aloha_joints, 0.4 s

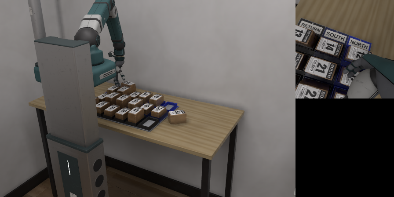R joints -23 62 86 41 -45, 495 169 144, -35 -60 -72, 21 70 -69, 78, tips 15 0 125, 21 93 126, 4 94 125. Torso joints 862. Base. Camera -978 -1007 851, 76 50 -40, 54 -84 -3
[-0.398, 1.086, 1.496, 0.721, -0.777, 0.82, 0.015, 0.000, 0.125, 0.021, 0.093, 0.126, 0.004, 0.094, 0.125, 0.862, 0.000, 0.000, 0.000]

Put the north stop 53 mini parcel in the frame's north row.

[-0.344, 1.114, 1.393, 0.485, -0.033, 0.82, 0.015, 0.000, 0.125, 0.021, 0.094, 0.126, 0.004, 0.094, 0.125, 0.862, 0.000, 0.000, 0.000]
